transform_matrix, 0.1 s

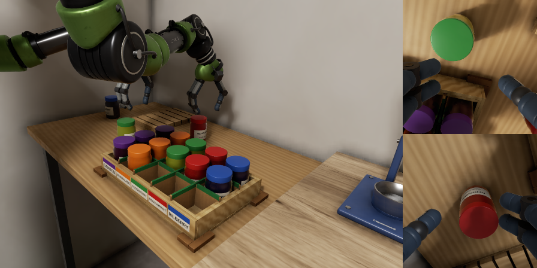R 615 -41 134, 0 0 -100, -94 34 0, 56, tips 0 -37 145, 12 37 147, -12 36 146. L 445 99 147, 0 -1 -100, 99 16 0, 56, tips 0 37 146, 12 -36 147, -12 -36 147. Base. Camera -4 -600 380, 68 63 -38, 70 -72 5
right matrix: -0.343 -0.939 0.000 0.615 -0.939 0.343 0.001 -0.041 -0.001 0.000 -1.000 0.134; gripper: 0.056; thumb: 0.000 -0.037 0.145; index: 0.012 0.037 0.147; middle: -0.012 0.036 0.146
left matrix: -0.159 0.987 0.000 0.445 0.987 0.159 -0.008 0.099 -0.008 -0.002 -1.000 0.147; gripper: 0.056; thumb: 0.000 0.037 0.146; index: 0.012 -0.036 0.147; middle: -0.012 -0.036 0.147
base: 0.000 0.000 0.000

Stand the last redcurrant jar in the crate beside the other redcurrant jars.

right matrix: -0.342 -0.940 0.003 0.620 -0.940 0.342 0.006 -0.003 -0.007 -0.001 -1.000 0.122; middle: -0.012 0.035 0.146
left matrix: -0.361 0.933 -0.001 0.459 0.933 0.361 0.001 0.166 0.001 0.000 -1.000 0.146; middle: -0.012 -0.037 0.147
